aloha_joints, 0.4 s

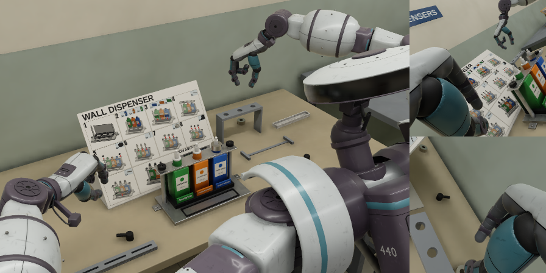R joints 135 44 -93 83 99 -59 -3, 890 -182 1006, -2 -1 -100, 76 65 -2, 18, tips 22 30 152, 23 83 154, 9 55 90. L joints 120 116 -87 125 154 -38 -69, 504 451 1014, 42 -41 -81, -58 57 -58, 4, tips 21 -41 153, 24 -76 155, 8 -54 93. Torso joints 316. Base. Camera -383 575 1671, 77 -36 -52, -43 -90 -2
[2.100, 2.018, -1.511, 2.180, 2.692, -0.666, -1.208, 0.04, 0.021, -0.041, 0.153, 0.024, -0.076, 0.155, 0.008, -0.054, 0.093, 2.356, 0.770, -1.627, 1.443, 1.725, -1.033, -0.045, 0.15, 0.022, 0.030, 0.152, 0.023, 0.083, 0.154, 0.009, 0.055, 0.090, 0.316, 0.000, 0.000, 0.000]

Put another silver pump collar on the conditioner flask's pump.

[2.102, 2.020, -1.510, 2.180, 2.694, -0.668, -1.209, 0.04, 0.021, -0.041, 0.153, 0.023, -0.076, 0.155, 0.008, -0.054, 0.093, 2.185, 0.618, -1.510, 1.033, 1.980, -1.157, -0.758, 0.22, 0.022, 0.026, 0.153, 0.022, 0.089, 0.155, 0.008, 0.055, 0.093, 0.315, 0.000, 0.000, 0.000]
